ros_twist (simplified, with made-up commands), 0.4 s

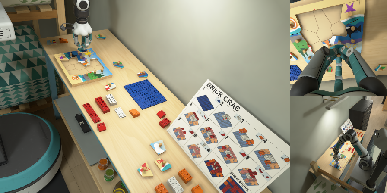R 501 -12 104, 0 0 -100, 90 43 0, 8, tips 0 -11 146, 11 -3 148, 7 10 146, -7 10 147, -11 -4 147. Base. Camera 71 -1067 792, 51 55 -67, 81 -56 16

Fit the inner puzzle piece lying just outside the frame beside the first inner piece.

twist: {linear: {x: -0.018, y: 0.001, z: -0.008}, angular: {x: 0.00, y: 0.00, z: 0.00}}
gripper: {position: 0.000}
thumb: {thumb_x: 0.000, thumb_y: 0.000, thumb_z: 0.000}
index: {index_x: 0.000, index_y: 0.000, index_z: 0.000}
middle: {middle_x: 0.000, middle_y: 0.000, middle_z: 0.000}
ring: {ring_x: 0.000, ring_y: 0.000, ring_z: 0.000}
little: {little_x: 0.000, little_y: 0.000, little_z: 0.000}
cmd_vel: {linear: {x: 0.000, y: 0.000}, angular: {z: 0.000}}
